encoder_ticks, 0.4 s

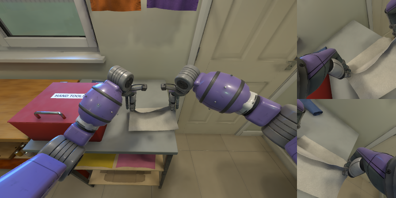R joints 89 35 -70 92 51 -81 54, 566 -121 922, -21 0 -98, 98 0 -21, 0, tips 16 41 125, 21 52 126, 4 48 125, -12 47 122. L joints 67 13 -33 91 21 -100 33, 563 82 922, -21 1 -98, -98 1 21, 0, tips 14 -39 125, 21 -48 125, 4 -49 127, -13 -47 122. Torso joints 451. Base. Head 0 42. Camera 161 0 1343, 74 0 -67, 0 -100 0
3064,2445,1253,3099,2623,1125,2657,0,16,41,125,21,52,126,4,48,125,-12,47,122,2811,2191,1671,3086,2283,908,2418,0,14,-39,125,21,-48,125,4,-49,127,-13,-47,122,451,0,0,2048,2049,2526

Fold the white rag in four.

3091,2339,1250,2844,2719,1117,2518,0,17,61,117,20,37,120,5,42,122,-12,46,122,2930,2172,1597,2828,2408,957,2395,0,16,-61,117,20,-37,120,5,-42,123,-13,-47,122,451,0,0,2048,2049,2526
